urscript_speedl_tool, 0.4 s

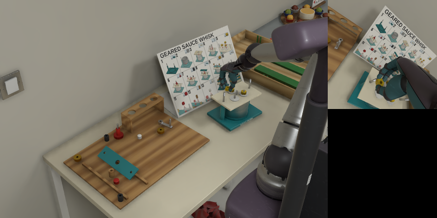R 249 1049 1483, 1 100 0, -60 1 80, 13, tips 15 32 124, 24 59 125, 6 60 125, -10 43 56, -22 42 51. Base. Camera 1248, -1 62 79, 100 1 0

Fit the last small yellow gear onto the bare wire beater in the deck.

speedl(in_tool([-0.089, 0.007, 0.076, 0.00, 0.00, -0.03]), a=5)
rq_move(254)
set_thumb([0.000, 0.003, 0.000])
set_index([0.000, -0.002, -0.001])
set_middle([0.001, -0.004, 0.000])
set_ring([0.000, 0.000, 0.000])
set_little([0.000, 0.000, 0.000])
set_base([0.000, 0.000, 0.000])
